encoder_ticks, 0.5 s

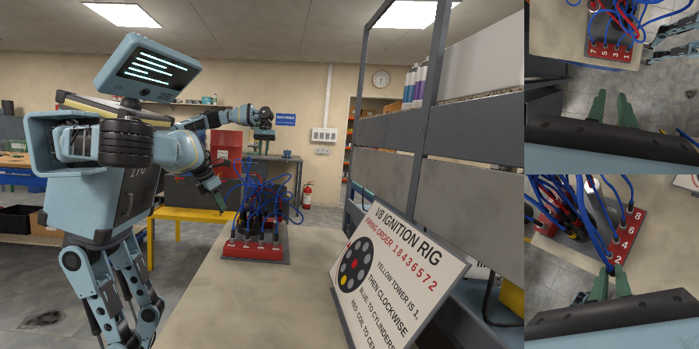R joints 109 39 -100 129 64 -66 60, 413 -76 193, 39 28 -88, 60 -80 1, 13. L joints 140 52 -123 71 -54 91 100, 517 401 351, -1 -26 -96, -100 7 -1, 21. Torso joints 493. Base. Camera 610 -932 455, -7 98 -16, 100 8 5
3290,2494,912,3518,2781,1292,2728,13,3645,2640,646,2855,1437,3088,3188,21,493,0,0,2048

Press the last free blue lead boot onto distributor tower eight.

3206,2361,908,3483,2509,1299,2894,0,3637,2639,645,2853,1438,3085,3186,21,495,0,0,2048
